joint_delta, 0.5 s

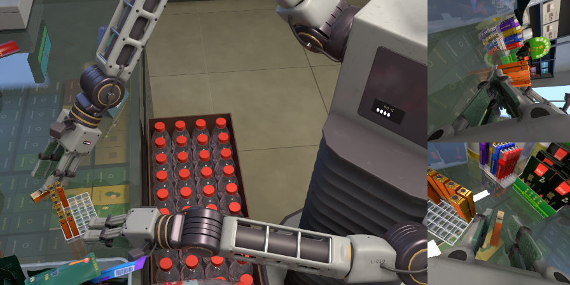R joints -25 145 -19 107 -19 -5 -14, 632 -547 39, 70 -11 -70, -15 -99 1, 34. L joints 54 -14 -58 58 -130 28 -101, 657 -378 28, 44 -85 -30, 15 -27 95, 0. Torso joints 320. Camera 909 120 875, -52 -41 -75, -63 78 1

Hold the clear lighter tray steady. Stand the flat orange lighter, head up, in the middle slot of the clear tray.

R494501501499502496501500 L500501499499500502500501
